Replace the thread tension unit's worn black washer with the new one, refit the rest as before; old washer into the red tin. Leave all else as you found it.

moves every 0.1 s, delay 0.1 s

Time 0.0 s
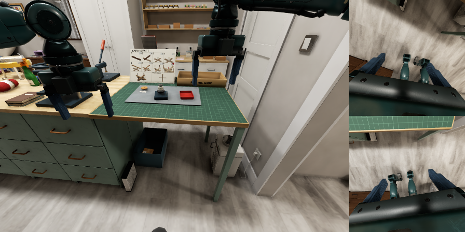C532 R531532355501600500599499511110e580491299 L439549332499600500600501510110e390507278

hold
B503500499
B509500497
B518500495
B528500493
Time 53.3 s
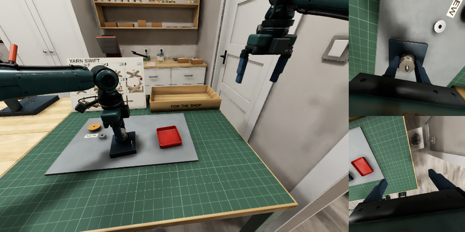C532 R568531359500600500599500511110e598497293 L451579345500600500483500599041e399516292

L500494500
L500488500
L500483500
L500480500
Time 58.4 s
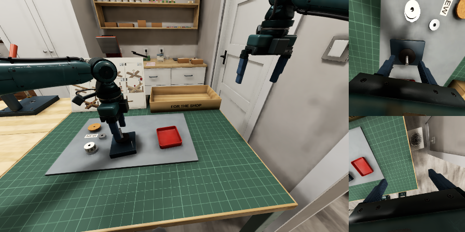C532 R568532359500600500599500511110e598497293 L451575345500600500490500599062e399515292

L500512500
L500505500
L500502500
hold
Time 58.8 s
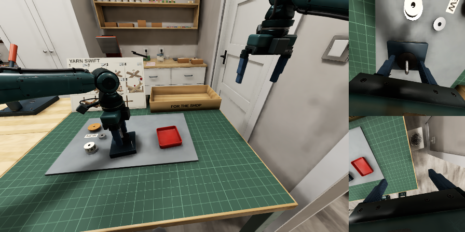C532 R568532359500600500599500511110e598497293 L451581345500600500490500599062e399517292

L500500500500500500482
hold
hold
hold
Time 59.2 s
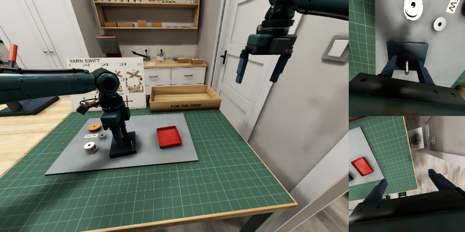C532 R568532359500600500599500511110e598497293 L451581345500600500490500599052e399517292

hold
L500500500500500500493
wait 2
L500493500
L500486500
L500479500
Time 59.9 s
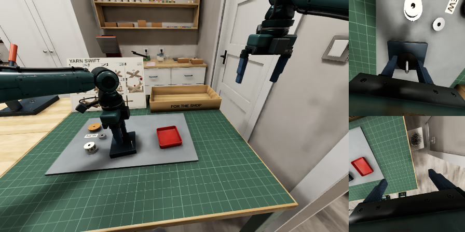C532 R568532359500600500599500511110e598497293 L451579345500600500490500599050e399517292

L500474500
L500473500
L501473501
L506475501
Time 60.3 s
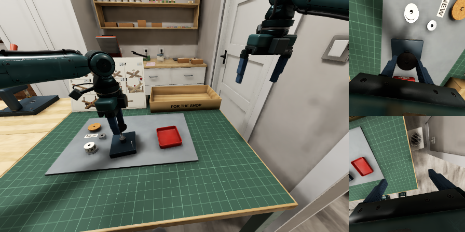C532 R568532359500600500599500511110e598497293 L451568345500600500490500599050e400513291

L513479503e513489503
L526490507500501499500e521492509
L536500510500502499500e528497516
L543505511500502500500e534501519
